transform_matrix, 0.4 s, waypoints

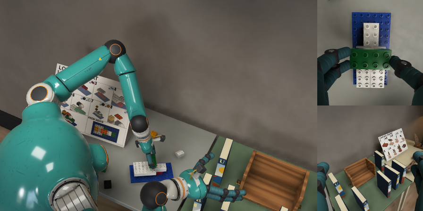R 428 -381 535, 97 7 -21, 6 -100 -4, 126, tips 0 -75 146, 12 74 147, -12 74 147. L 424 70 98, 25 -7 -97, -33 -94 -2, 57, tips 0 38 145, 12 -37 147, -12 -36 146. Base. Camera -77 -911 1439, 34 65 -68, 91 -41 6
right matrix: 0.214 0.060 0.975 0.428 -0.029 -0.997 0.067 -0.381 0.976 -0.043 -0.212 0.535; gripper: 0.126; thumb: 0.000 -0.075 0.146; index: 0.012 0.074 0.147; middle: -0.012 0.074 0.147
left matrix: 0.911 -0.330 0.248 0.424 -0.323 -0.944 -0.067 0.070 0.256 -0.019 -0.967 0.098; gripper: 0.057; thumb: 0.000 0.038 0.145; index: 0.012 -0.037 0.147; middle: -0.012 -0.036 0.146
base: 0.000 0.000 0.000

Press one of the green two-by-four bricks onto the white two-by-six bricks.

right matrix: 0.214 0.060 0.975 0.428 -0.029 -0.997 0.067 -0.381 0.977 -0.043 -0.211 0.536
left matrix: 0.911 -0.330 0.248 0.423 -0.323 -0.944 -0.067 0.070 0.256 -0.019 -0.966 0.086; gripper: 0.042; thumb: 0.000 0.002 0.133; index: 0.012 -0.008 0.139; middle: -0.012 -0.007 0.138
